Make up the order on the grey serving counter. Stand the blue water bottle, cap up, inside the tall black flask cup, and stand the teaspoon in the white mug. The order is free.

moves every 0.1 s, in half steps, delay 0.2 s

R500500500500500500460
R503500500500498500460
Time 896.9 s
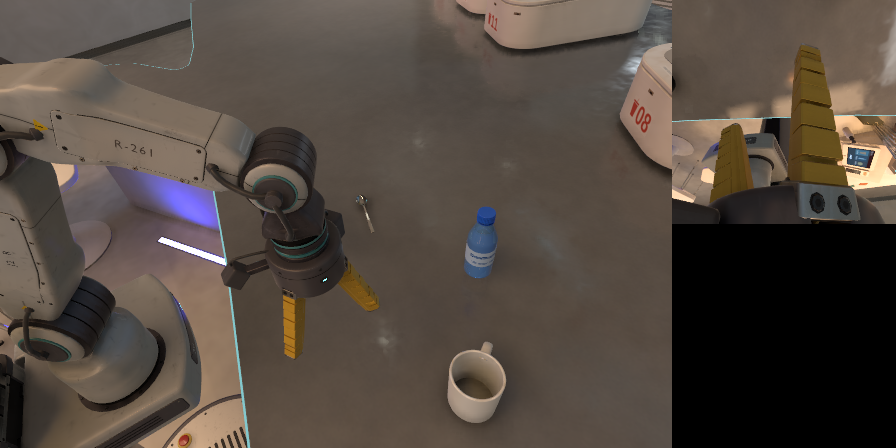C544 R479613325500600500550500414101e416530328

R507500502500494497460
R516502508499486493500
R527502512498480491460
R543502519498474488460
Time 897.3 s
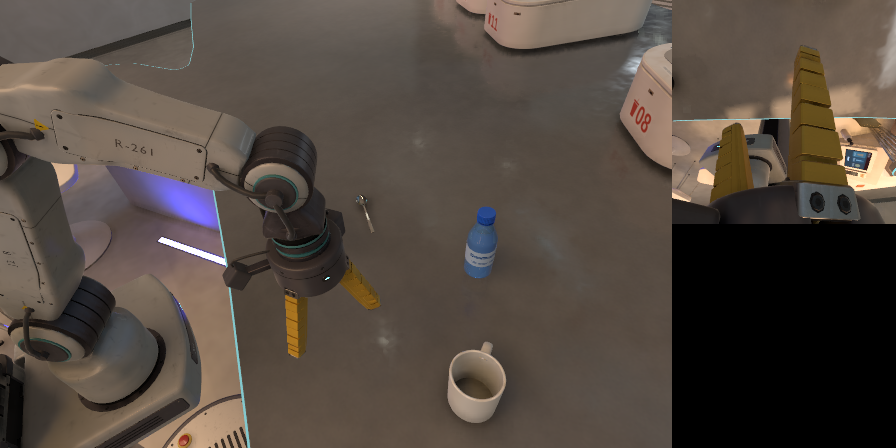C544 R480613325503600500555498417093e416530328

R558504525497468487466
R566504532497466487500
R567504536497466487500
R570504539496466485500
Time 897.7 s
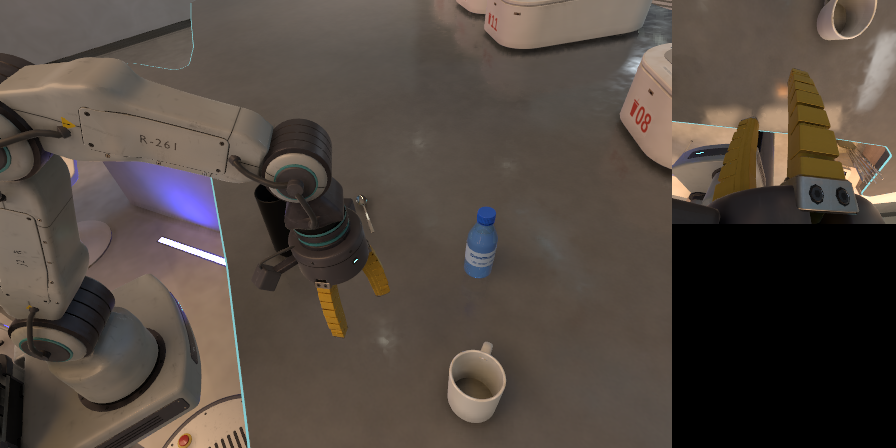C544 R492614331511599500572492431060e422533330

R571504543496466485500
R570504546496466485500
R570504549496466485500
R568504553495466484500
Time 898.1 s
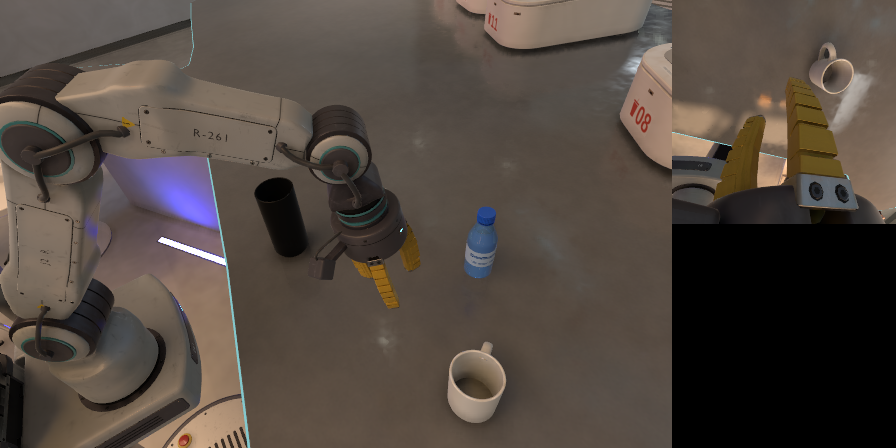C544 R507615340521598502586482453052e430538333

R568504556495466484500
R567504559495466484500
R567504562495466484500
R565506566495466484500
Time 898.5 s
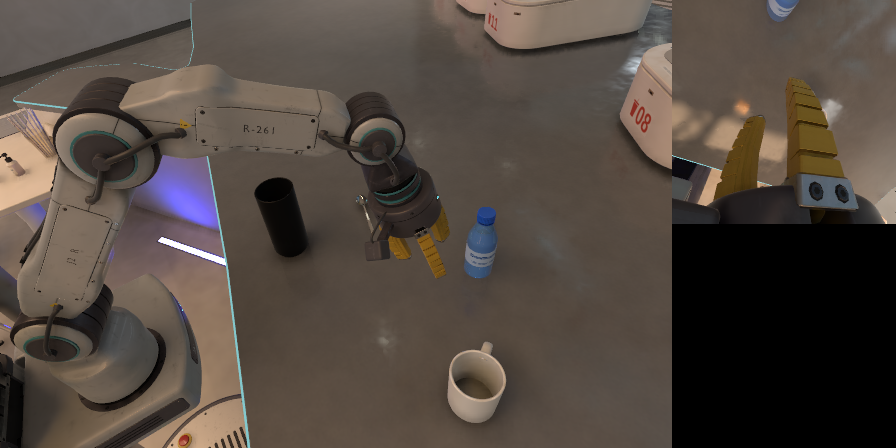C544 R522616352531595505593471478052e439546338

R562506568495466484500
R561506569493466482500
R556506570493468482500
R550506565495470484500
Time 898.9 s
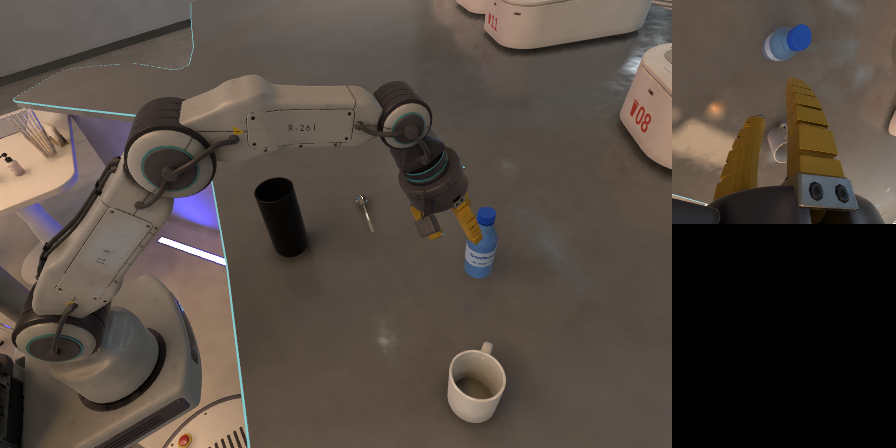C544 R537617367540591510591459504052e448556345

R542506556493474485500
R531506542496480488500
R520504528498488491500
R510502515
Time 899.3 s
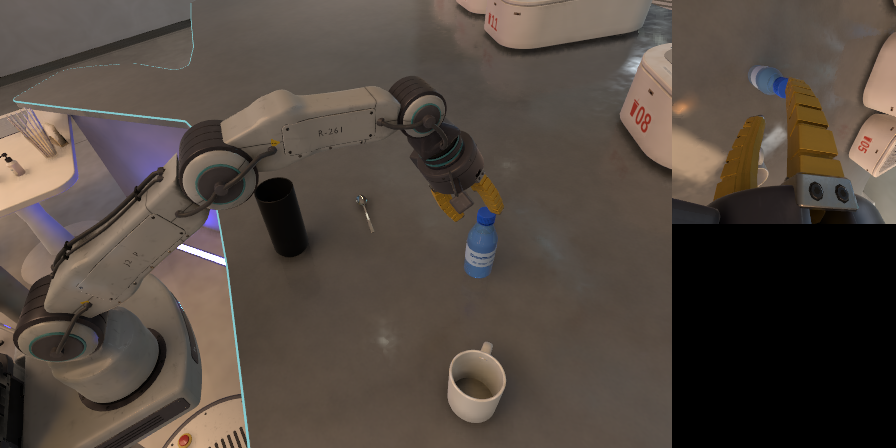C544 R546619379546587514584452524052e454567351

hold
hold
hold
hold
R502506499
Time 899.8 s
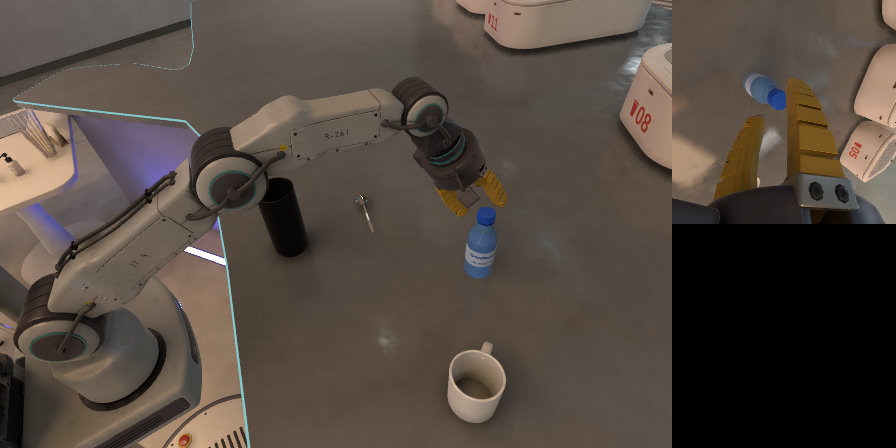C544 R547619381548587515583450526052e455569352

R506516501
R511532501
R512544503
R512544503
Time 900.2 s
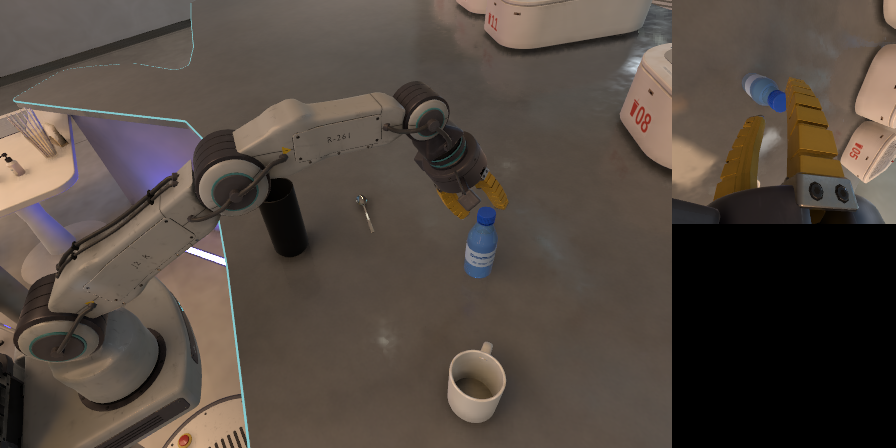C544 R548623381548587515583450525052e456572352

R512536503500500497500
R510526503
R507514502
R503506500
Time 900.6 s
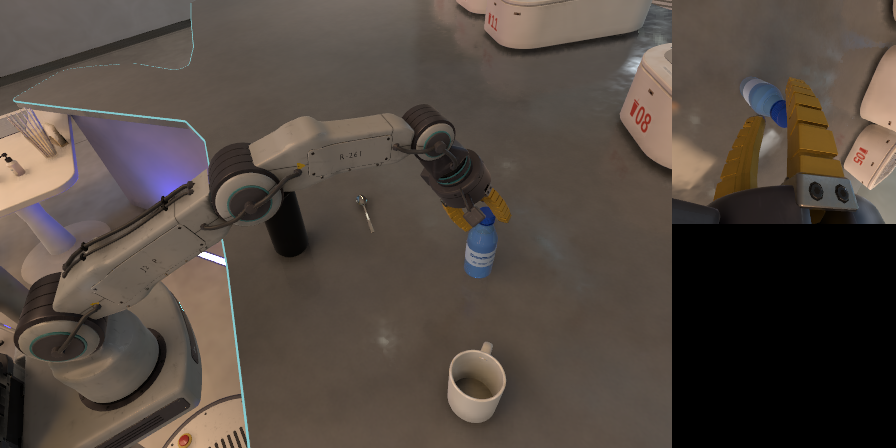C544 R551631382549586515582449525052e458577353

hold
R499498498500500500460
R499498498500500500460
R499500498500500500460
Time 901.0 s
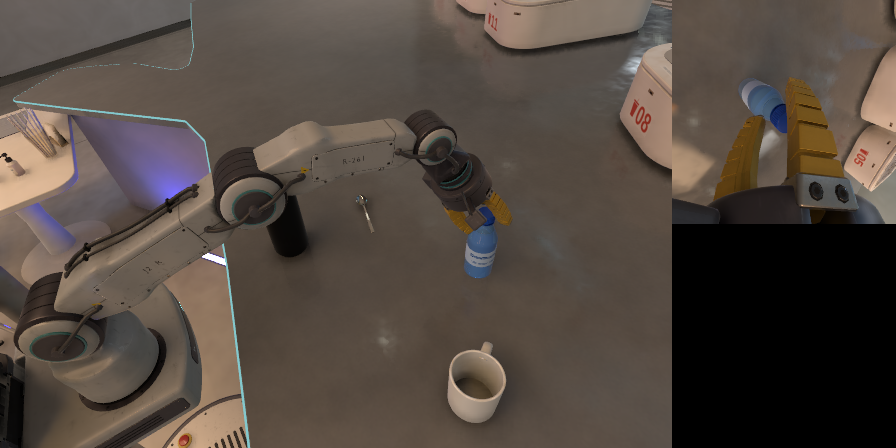C544 R552632382549586515582449525052e458578353

hold
hold
R500498500500500500460
R500498500500500500460
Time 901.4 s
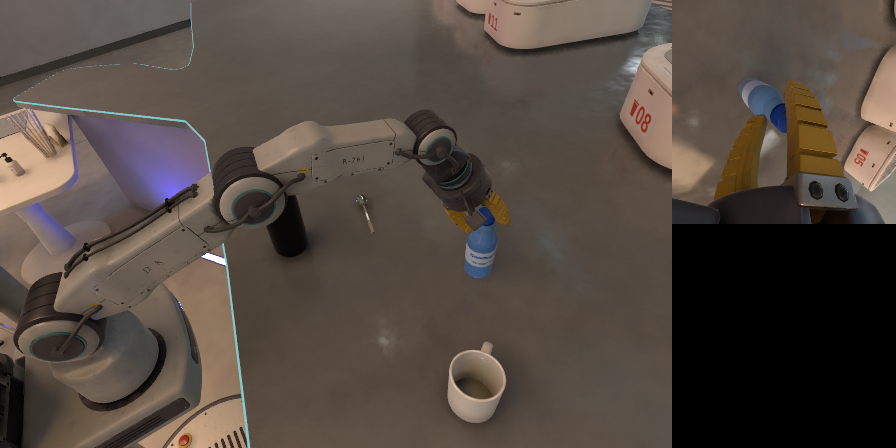C544 R552632382549586515582449525037e458578353

R502500499
hold
hold
hold
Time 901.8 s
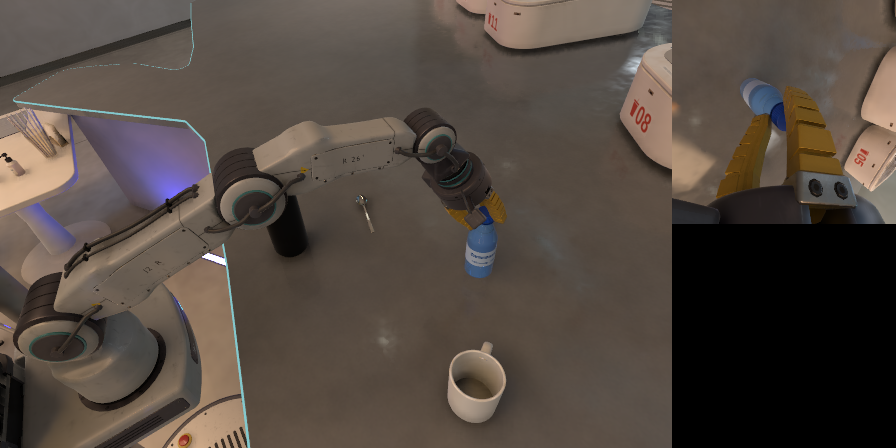C544 R551632382548586515583450525032e459578353

hold
hold
hold
hold
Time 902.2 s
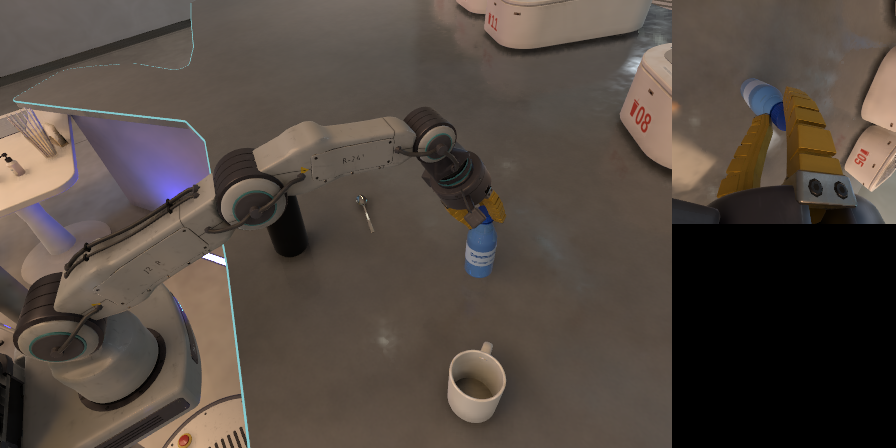C544 R551632383548586515583450525031e459578353

hold
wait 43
R500494497
R497482500499498498500
R487462510499496498500
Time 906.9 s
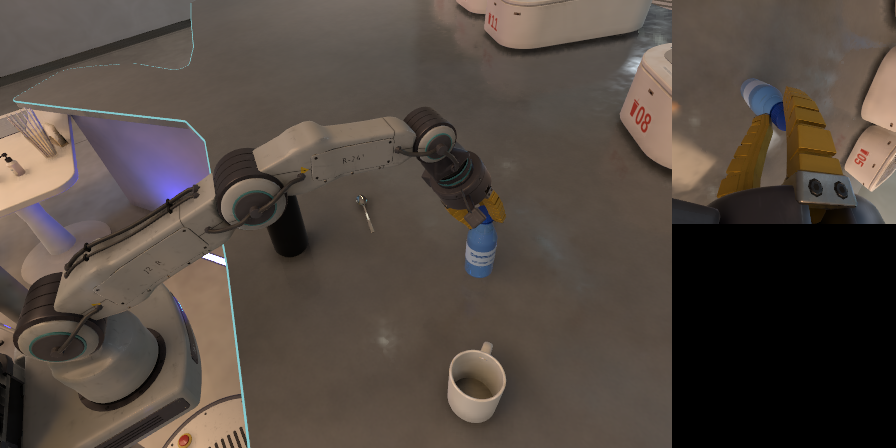C544 R551631383548586515583450526031e458578353

R471446521500494500500
R451438534500492500500
R436436541500490500500
R425438547500488500500
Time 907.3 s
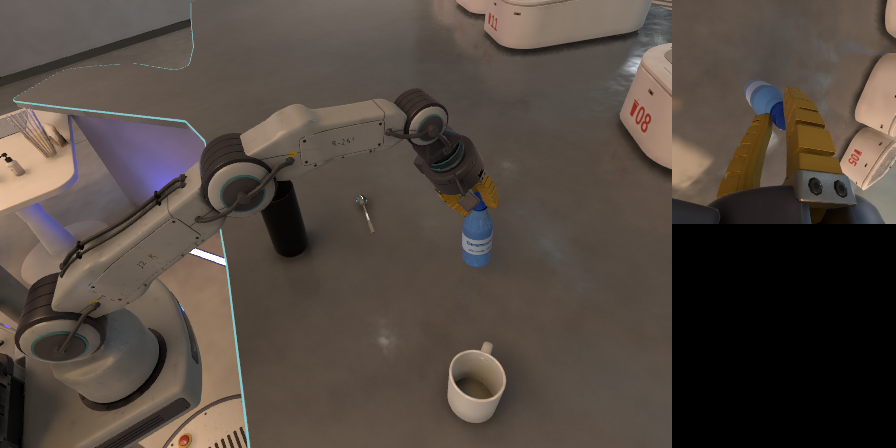C544 R545622387548586517581449529031e453569354

R421440548500488500500
R416444549500486500500
R414448546500486500500
R411450543500486500500
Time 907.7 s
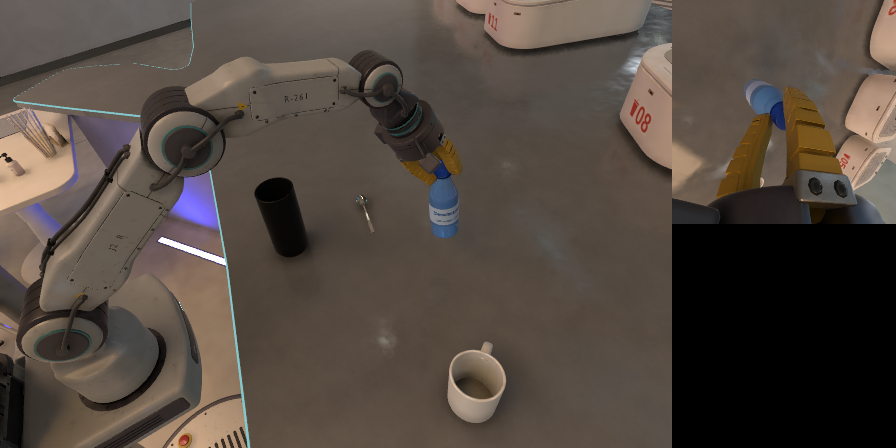C544 R526608399546586522577449538031e440552356

R410450541500486503500
R408452538500486503500
R407454534500484500500
R404454531500484500500
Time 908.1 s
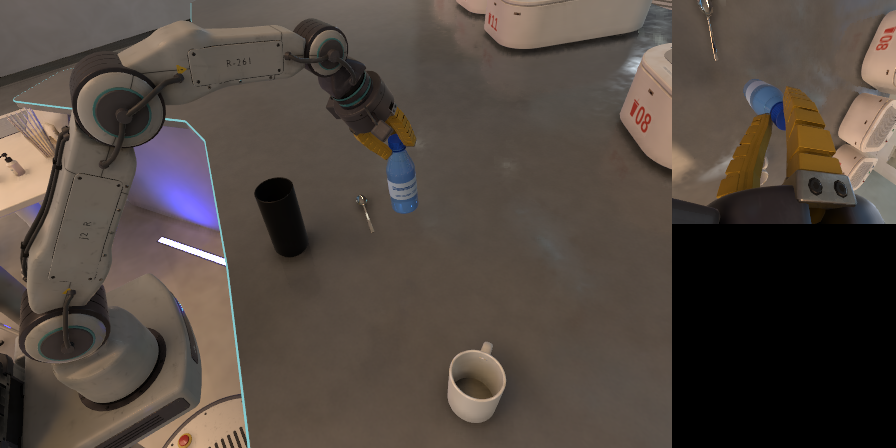C544 R509599407543586527573449545031e426540355

R403456526498484501500
R401458523498484501500
R400458519500484500500
R399460514500484500500
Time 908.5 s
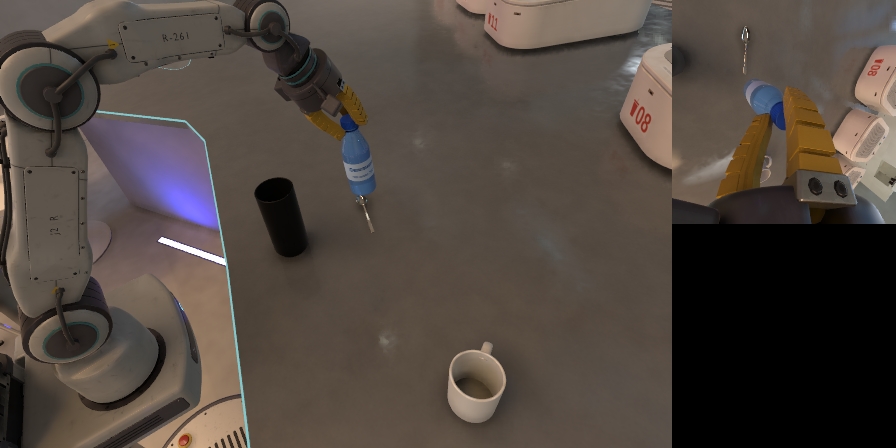C544 R487589412540586532567449554031e411532352

R398462510500482500500
R398466504498482501500
R400470500500484503500
R413482497501486502500
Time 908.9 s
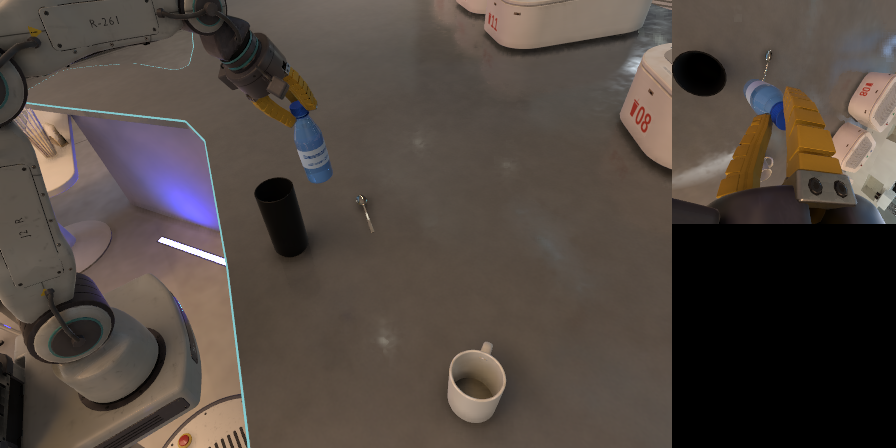C544 R463580414535586537558449563031e398526344

R429492495500488500500
R455504495498490501500
R476512499
R493510501
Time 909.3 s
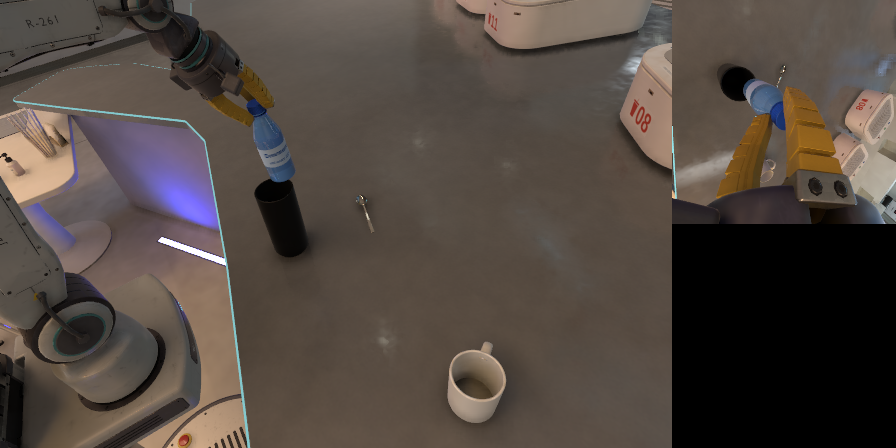C544 R450579413532586540553449567031e389524337

R500502500
R502498499
hold
hold
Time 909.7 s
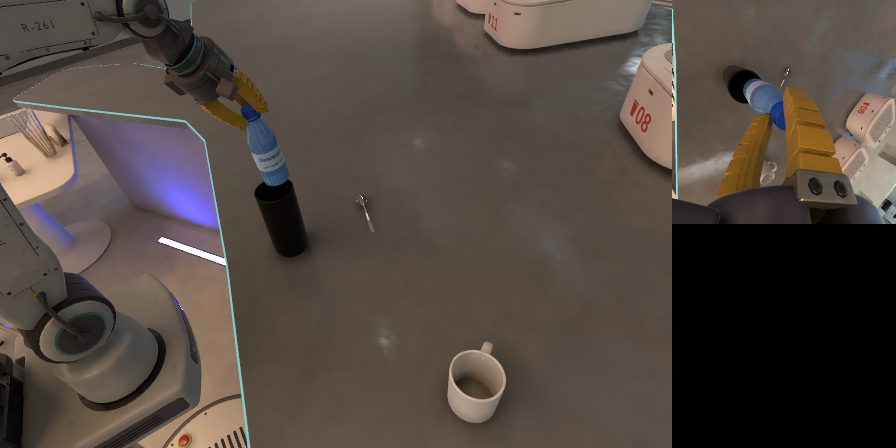C544 R449581413531586540553450568031e389524337

hold
R503498498
R505498496
hold
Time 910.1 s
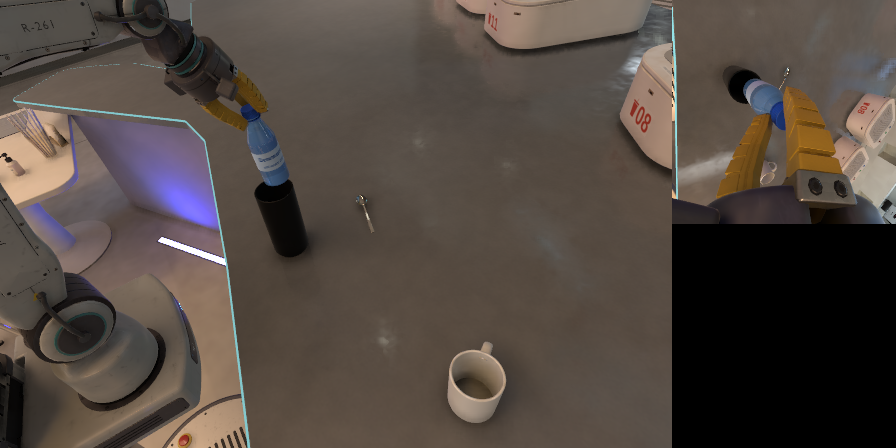C544 R449581413531586540553450568031e389524337

hold
hold
R502500499501502502500
R500502497501506504500
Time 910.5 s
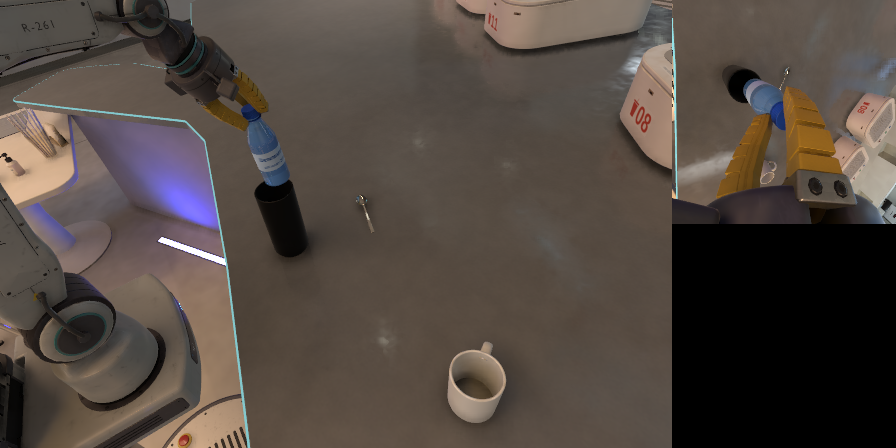C544 R449581413531586540553450568031e389524337

R499510496501512507500
R498520494500516510500
R499550496501512507500
R502580496501506504500
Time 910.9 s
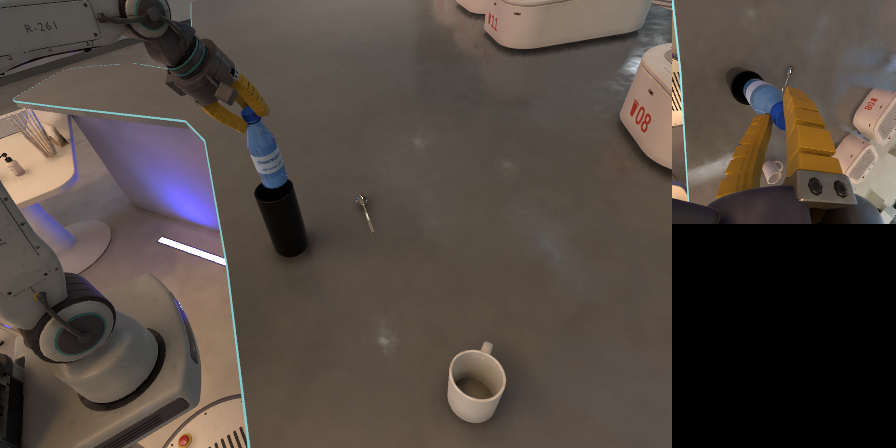C544 R448583413530588538561452563031e390524338

R503592498
R504588502
R504580502
R504572502
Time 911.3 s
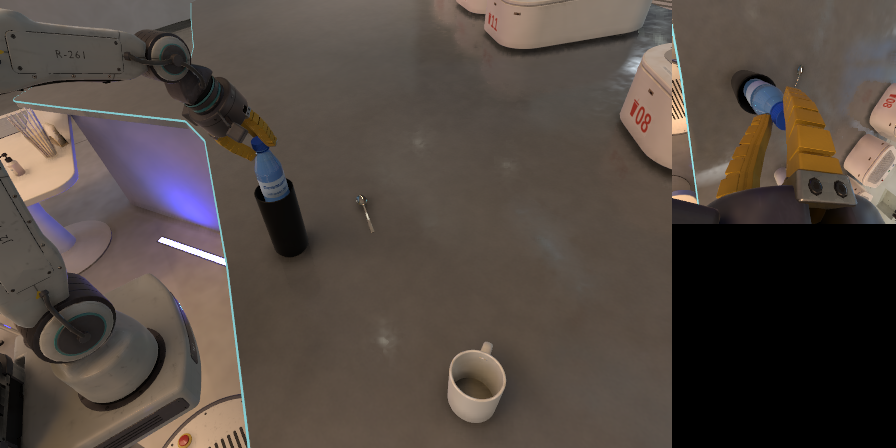C544 R449602413529588537564453561031e393525341

R503560500
R503552500
R503542500
R503532500
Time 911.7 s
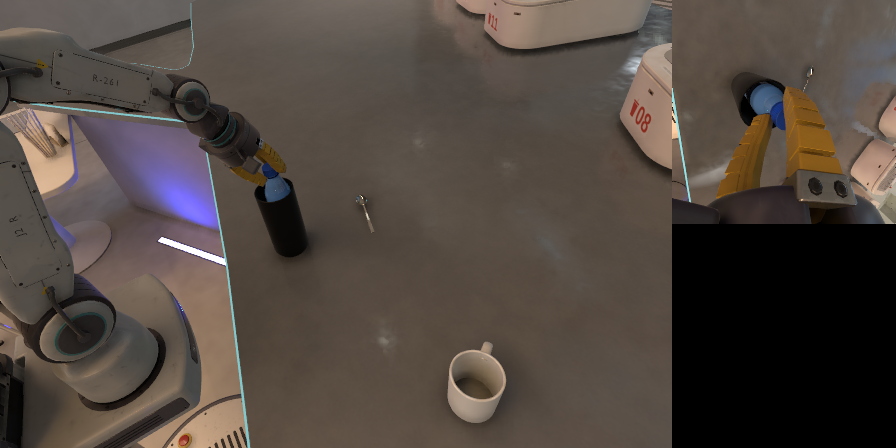C544 R449617414529588537564453561031e397527347

R503520498
R503512498
hold
R502500499
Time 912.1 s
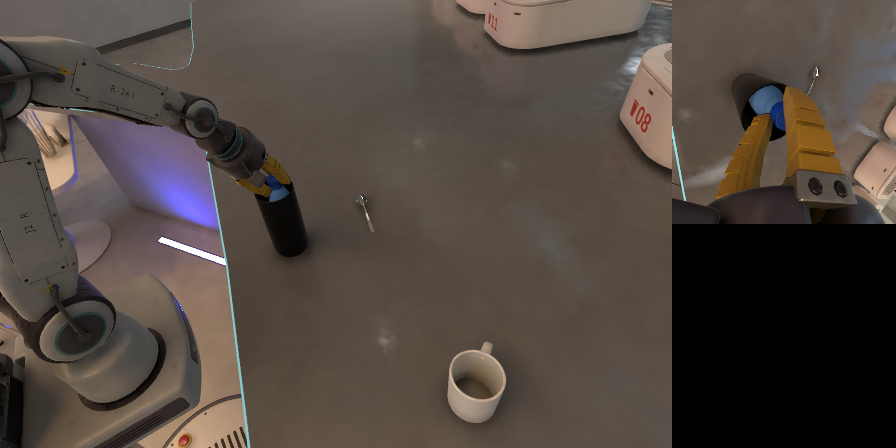C544 R449622414529588537564453561031e399528350

hold
hold
R502498499500500500515
R502498499500500500509
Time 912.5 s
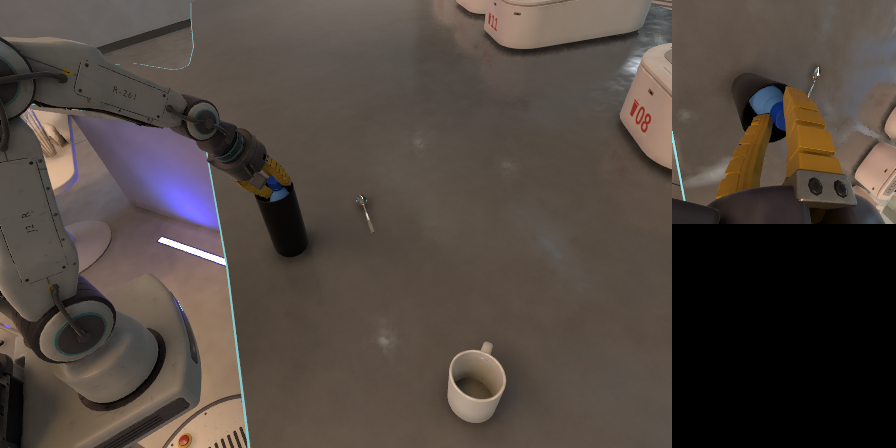C544 R449623414529588537564453561031e400528350

hold
hold
R500500497
hold
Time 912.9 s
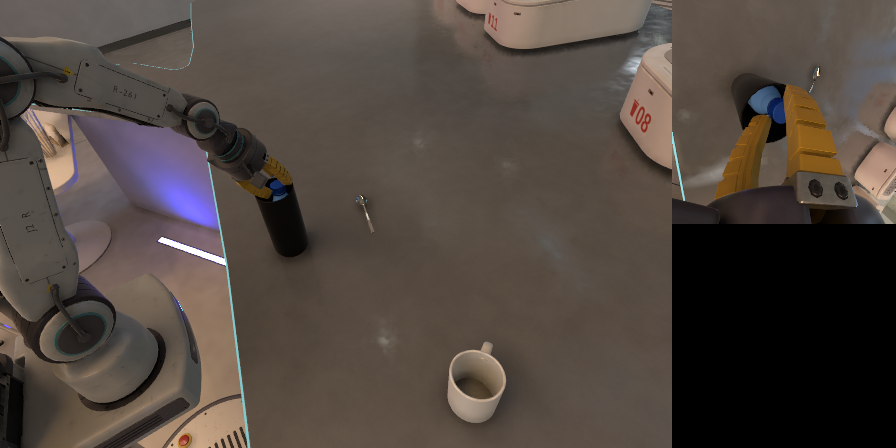C544 R450622414529588537564453561038e400528350

hold
hold
hold
hold
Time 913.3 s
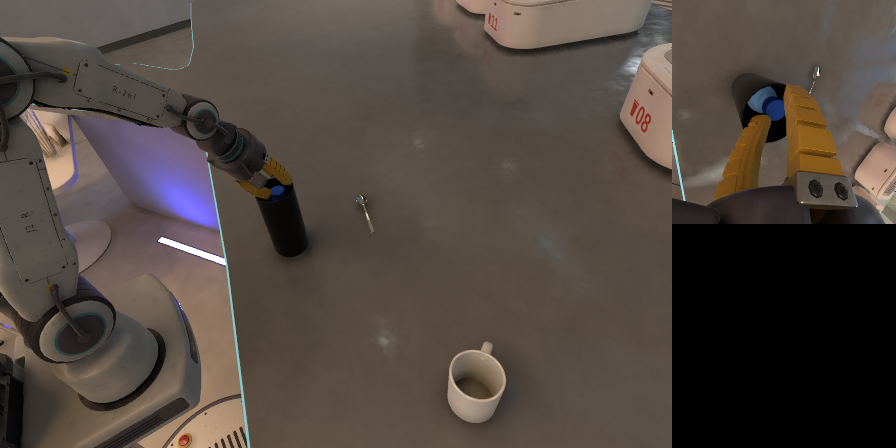C544 R449622414529588537564453561038e399528350

hold
hold
R502490499
R502480499500500500509
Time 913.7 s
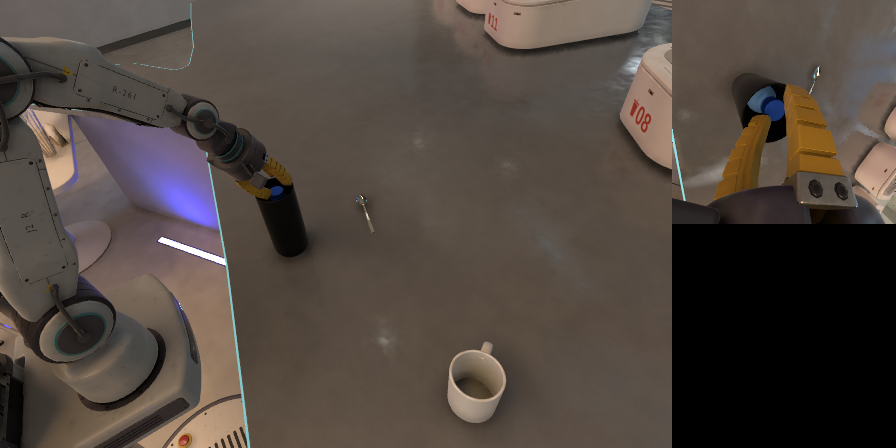C544 R449623414529588537564453561038e399528350

R506466501
R512458503501504502500
R525468508503518507500
R538484513506530513500
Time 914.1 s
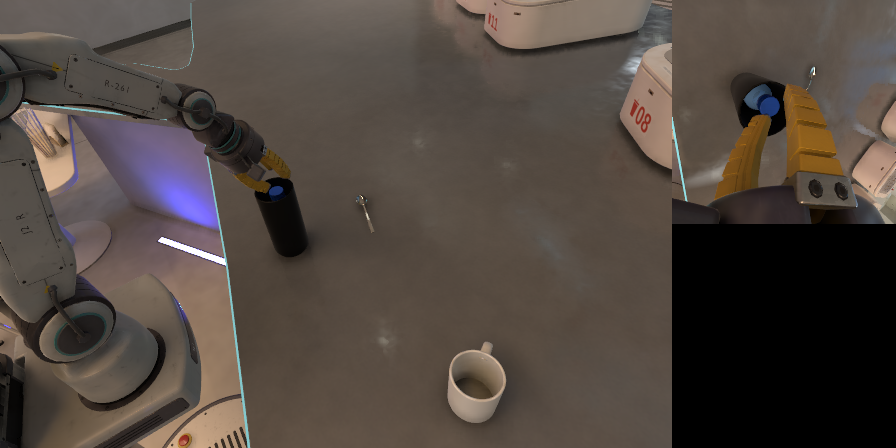C544 R450616415529588537565453560038e398527348

R547500517507540518500
R550508514508548519500
R548512513509550521500
R548514513509550521500
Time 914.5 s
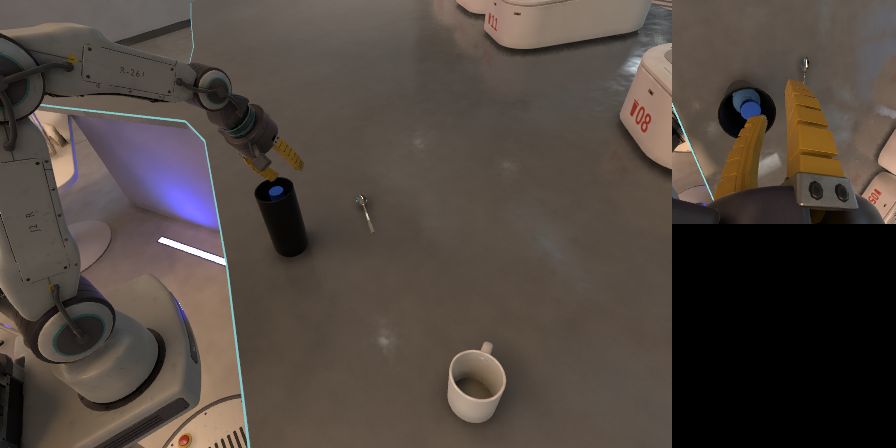C544 R459615418528590533584460536048e404530353

R550518511508552519500
R552520510509552518500
R550522508509552518500
R550524508508552517500
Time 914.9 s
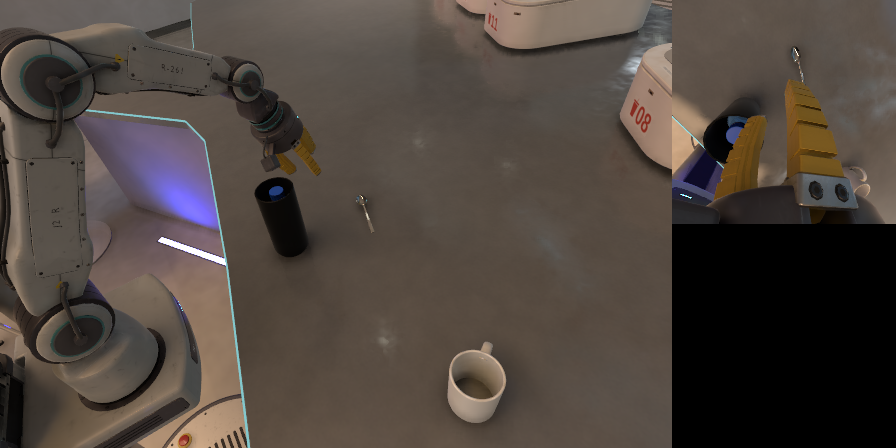C544 R471619421526593527597475493048e412535360

R550526508508552517500
R551528506508552517500
R549530504508554517500
R549532504507554515500
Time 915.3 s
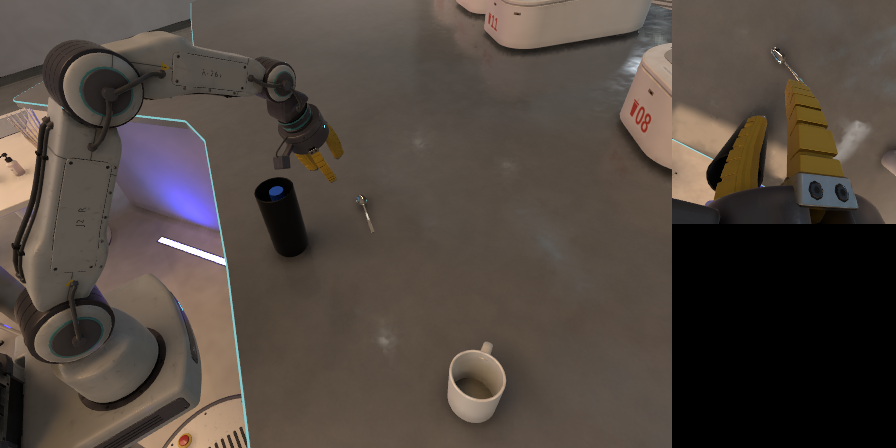C544 R481624423524594523590487458048e422543366

R549536504507552515500
R548538503507552515500
R547542501507554512500
R547548501507554512481
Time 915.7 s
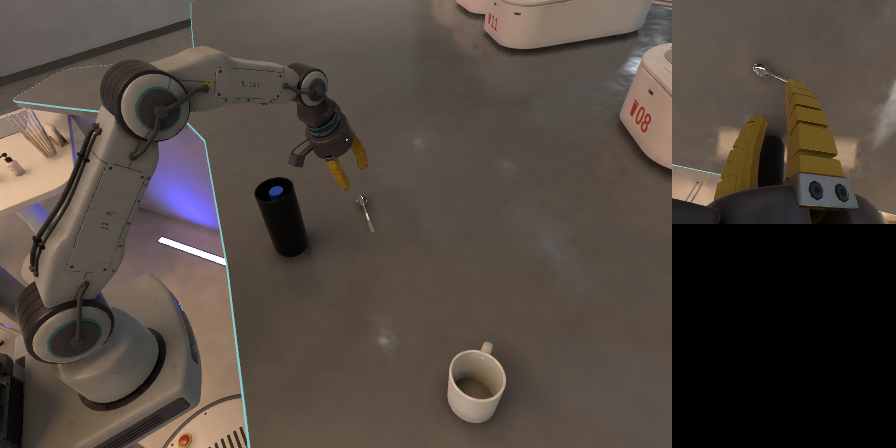C544 R491632425520596518566500425048e431553372

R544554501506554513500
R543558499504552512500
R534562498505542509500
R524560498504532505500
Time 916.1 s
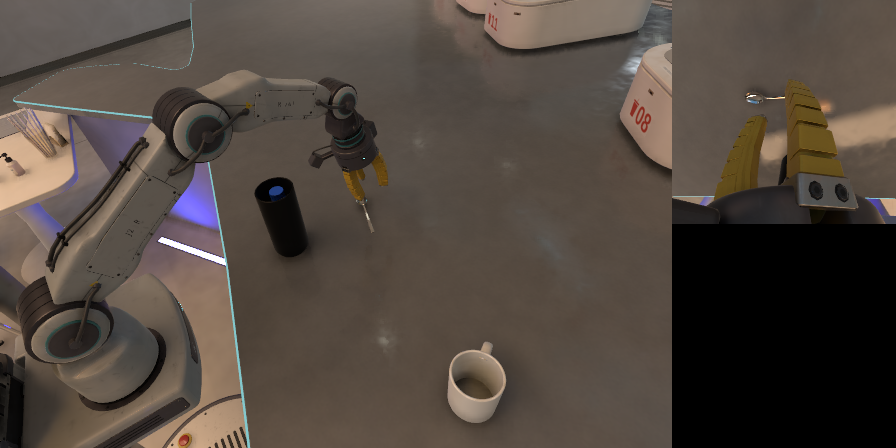C544 R501644425517598514530508405048e441568376

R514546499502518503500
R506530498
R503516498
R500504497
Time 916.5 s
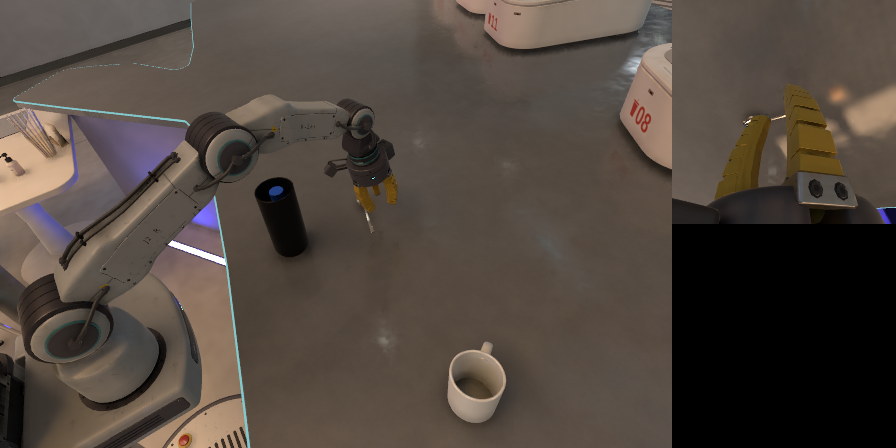C544 R504655425516598512515510402031e445577378

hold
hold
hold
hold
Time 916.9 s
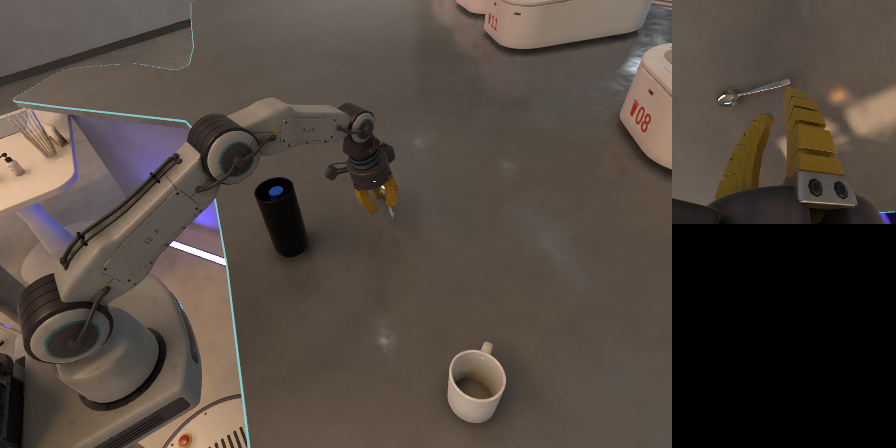C544 R505655425516598513515510402031e445577378

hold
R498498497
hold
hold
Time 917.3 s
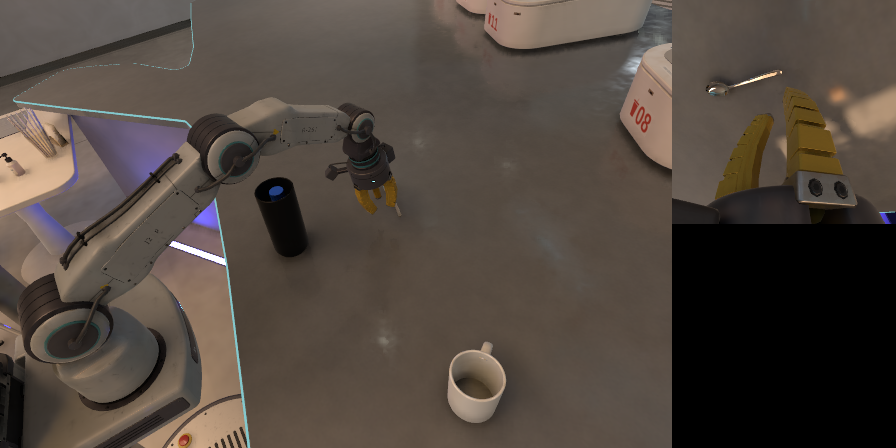C544 R504655425516598513516510402031e445576378

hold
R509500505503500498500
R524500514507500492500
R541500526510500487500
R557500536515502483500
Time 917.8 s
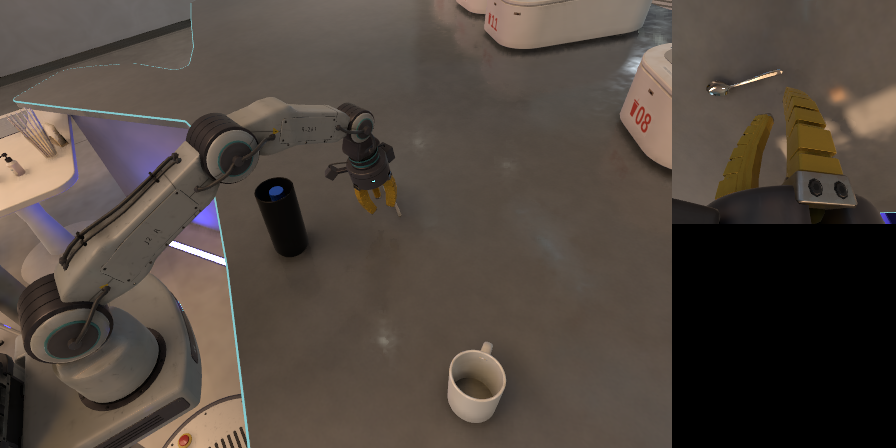C544 R506655426518597514516511402031e445578378

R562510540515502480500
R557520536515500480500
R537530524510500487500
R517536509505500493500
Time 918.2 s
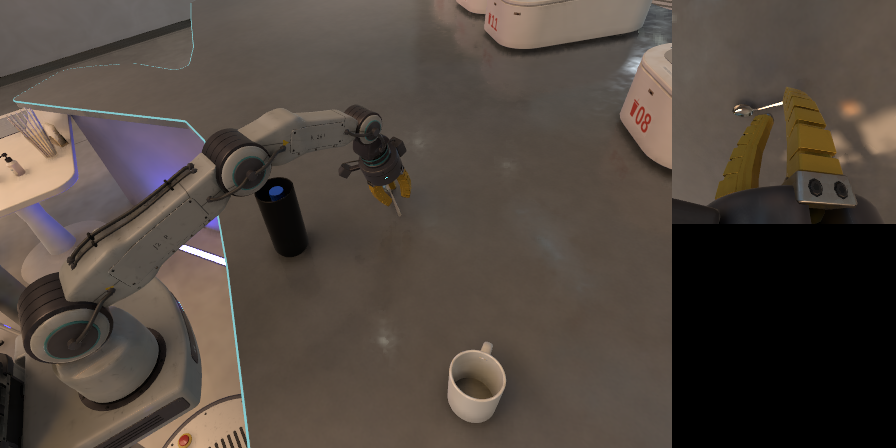C544 R518657434530593523517519403031e448590380

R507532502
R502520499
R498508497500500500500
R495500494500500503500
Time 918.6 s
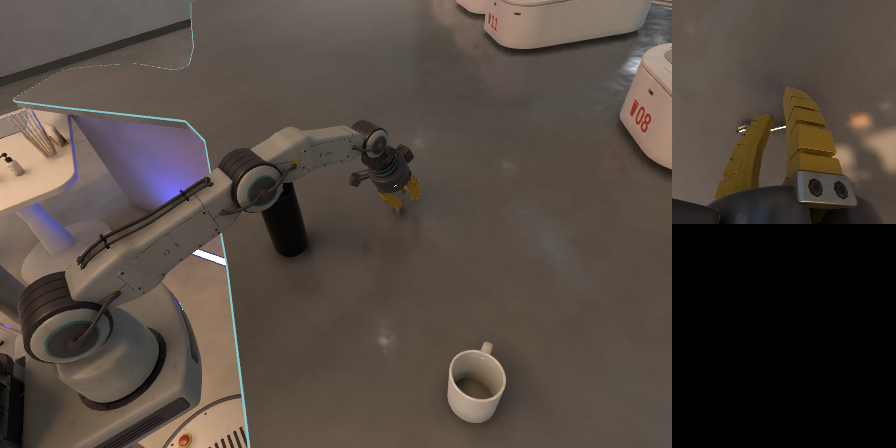C544 R521665437534591526518521404031e449596381

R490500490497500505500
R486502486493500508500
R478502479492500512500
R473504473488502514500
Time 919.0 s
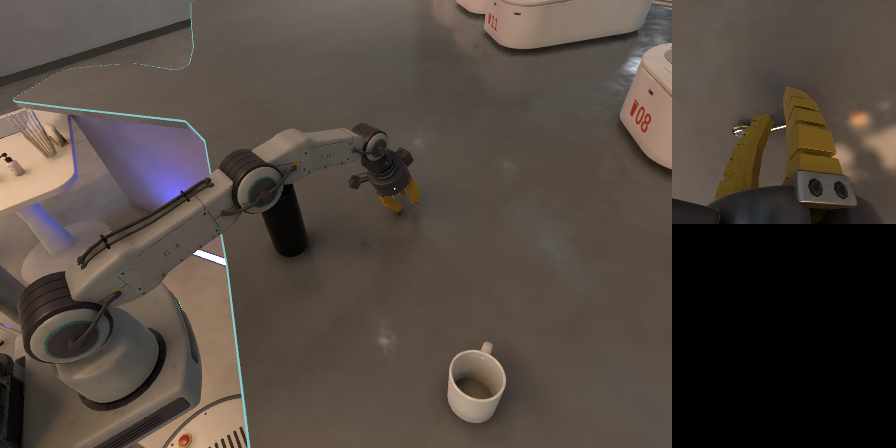C544 R520665435531592524517520403031e449595381

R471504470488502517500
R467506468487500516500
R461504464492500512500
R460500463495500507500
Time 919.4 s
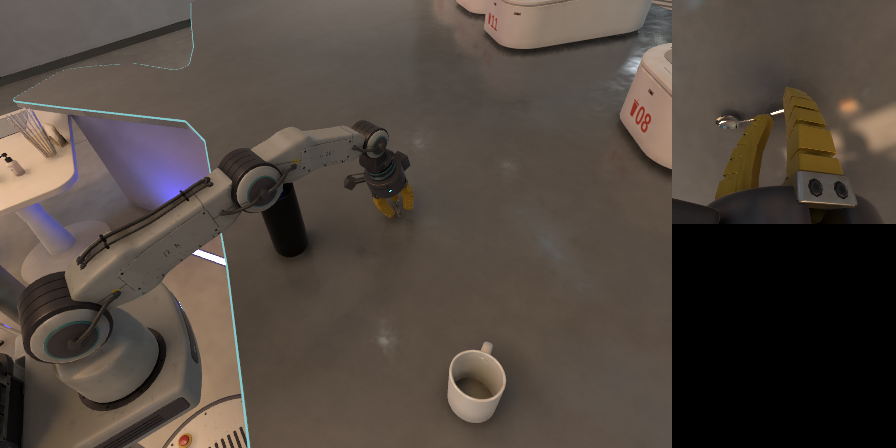C544 R513666429520597515515512402031e449594380

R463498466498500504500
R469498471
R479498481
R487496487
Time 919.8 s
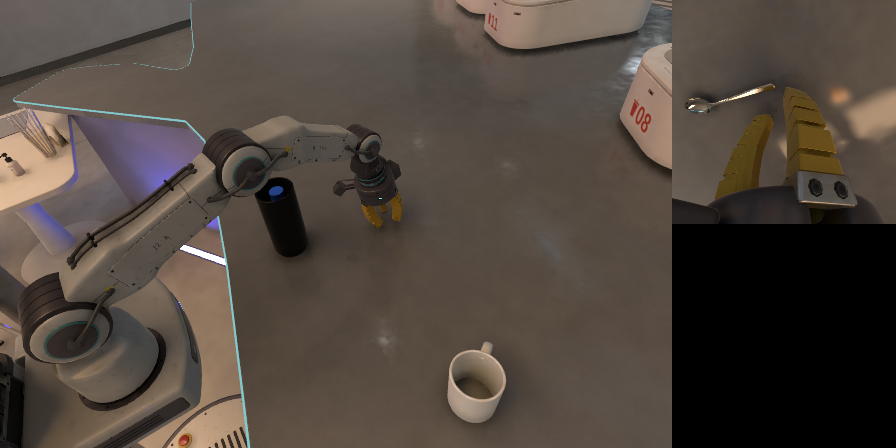C544 R506667423517598513514510402031e446580377

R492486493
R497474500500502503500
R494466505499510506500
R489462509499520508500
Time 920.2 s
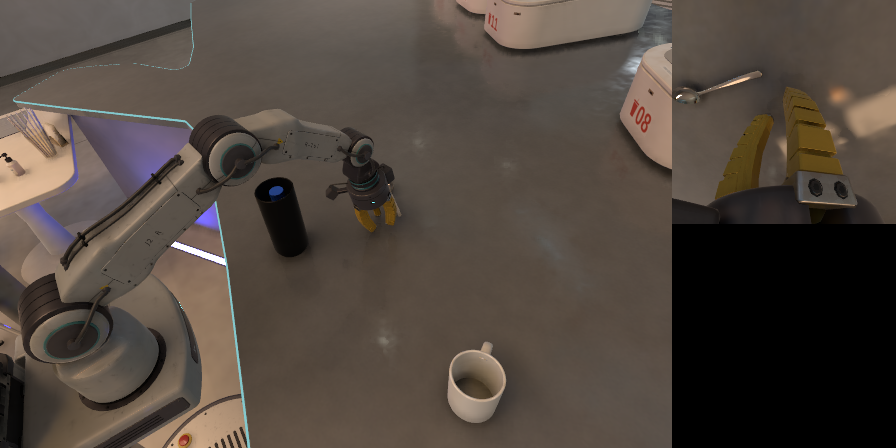C544 R503664421517598513514510401031e445576377

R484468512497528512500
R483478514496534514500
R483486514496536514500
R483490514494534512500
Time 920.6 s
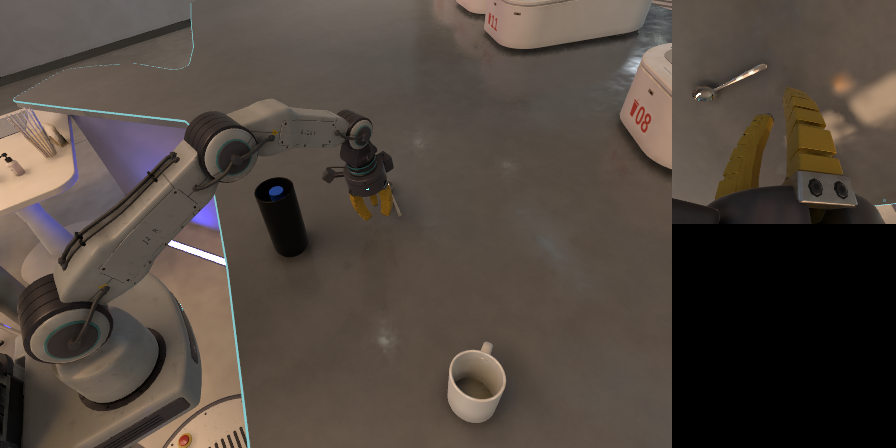C544 R500657423511599509496509400031e444577379

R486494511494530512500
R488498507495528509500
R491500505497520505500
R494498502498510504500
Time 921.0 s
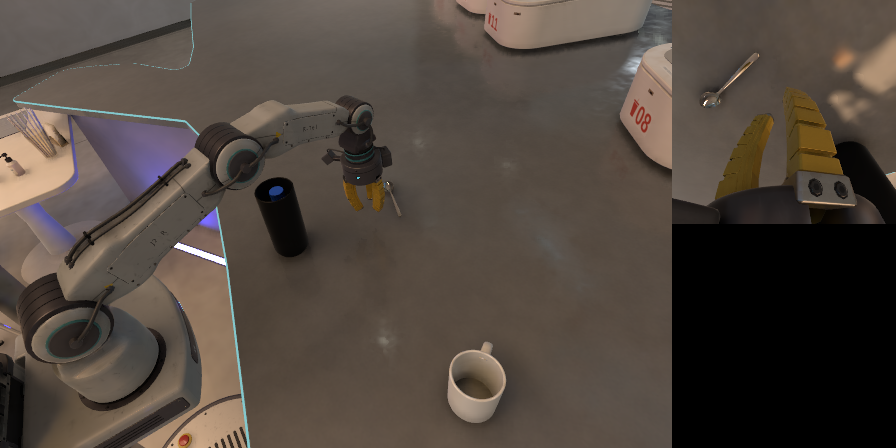C544 R497655427503600503471504404031e445586382

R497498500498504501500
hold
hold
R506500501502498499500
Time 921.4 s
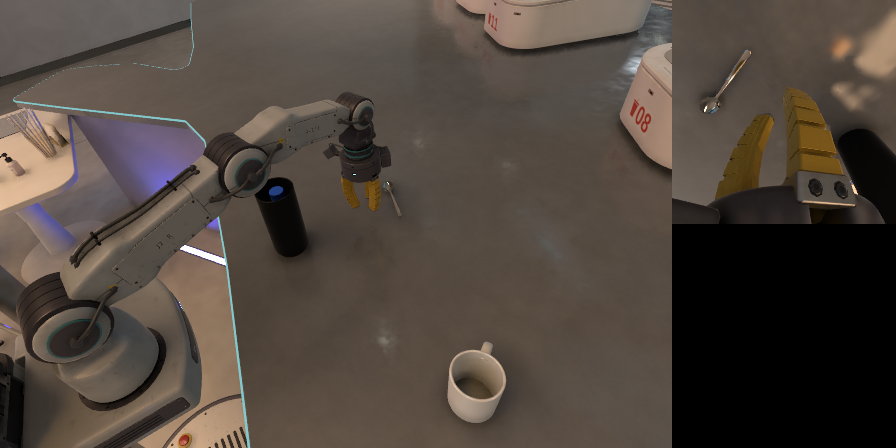C544 R496655427501600501463501407031e445588383

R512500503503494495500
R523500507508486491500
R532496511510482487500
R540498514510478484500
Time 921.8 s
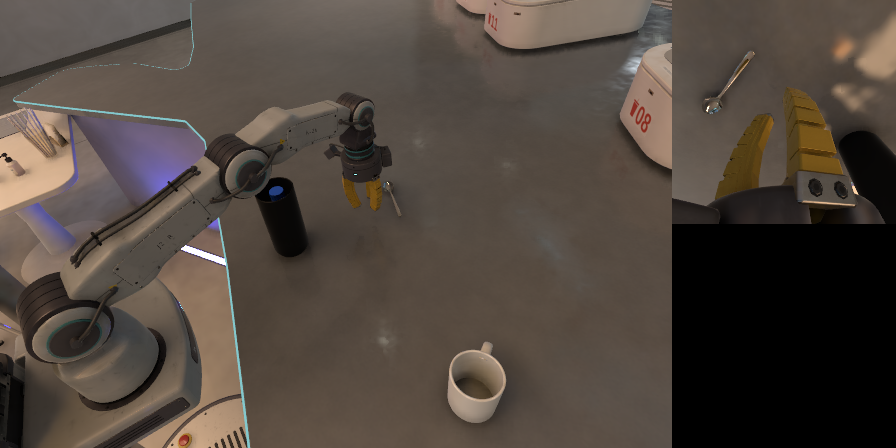C544 R498656428504600503467504406031e446588383

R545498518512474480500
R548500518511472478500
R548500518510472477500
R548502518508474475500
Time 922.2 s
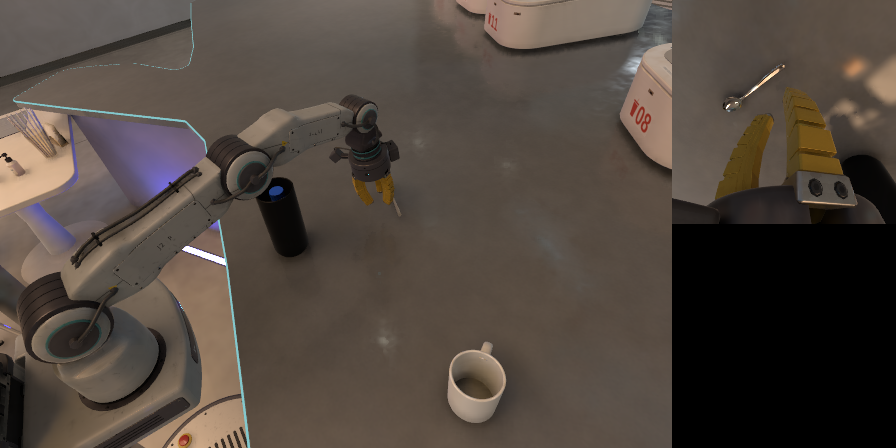C544 R507655432515598513486515402031e447589382

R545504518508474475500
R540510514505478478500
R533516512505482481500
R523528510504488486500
